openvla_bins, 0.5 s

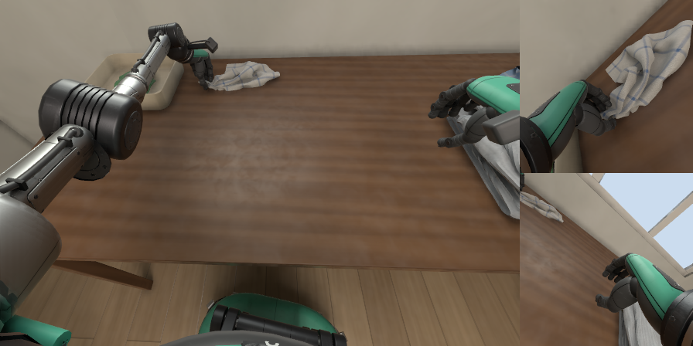R 323 -83 379, 4 25 97, 1 -97 25, 40, tips 15 20 124, 21 74 126, 4 74 125, -13 75 121, -28 77 109. L -180 -313 729, 5 52 85, -17 85 -51, 24, tips 15 -25 125, 21 -65 126, 4 -63 125, -12 -63 122, -28 -67 109. Base. Head 12 45. Camera 1231, -4 -57 -82

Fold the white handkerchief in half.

128 128 128 128 128 128 106 128 128 128 128 128 128 128 128 128 128 128 128 128 128 128 128 128 128 128 128 128 0 128 123 128 128 134 128 128 134 128 128 136 128 128 136 128 128 128 128 128 128
